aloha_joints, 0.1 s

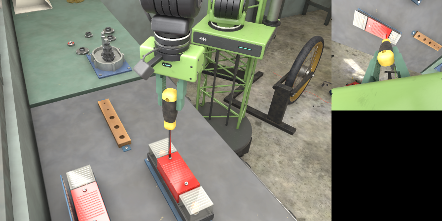R joints -10 42 72 0 66 6, 979 166 1181, 0 0 -100, 8 -100 0, 30. Torso joints 706. Base. Camera 1406 380 1566, -68 -36 -64, -47 88 0
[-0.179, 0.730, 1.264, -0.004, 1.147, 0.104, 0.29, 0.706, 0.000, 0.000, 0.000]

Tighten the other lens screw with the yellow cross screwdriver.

[-0.179, 0.729, 1.263, -0.004, 1.147, -0.237, 0.20, 0.706, 0.000, 0.000, 0.000]
